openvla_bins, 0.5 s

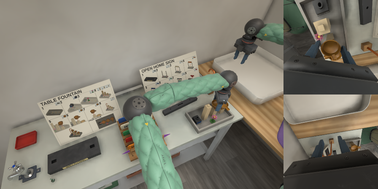R 613 -220 1011, 8 66 75, 43 66 -62, 45. L 449 58 967, 8 66 75, 15 -75 64, 68. Camera 924, -8 -66 -75

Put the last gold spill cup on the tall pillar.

106 135 129 121 79 75 105 126 120 120 128 128 128 158
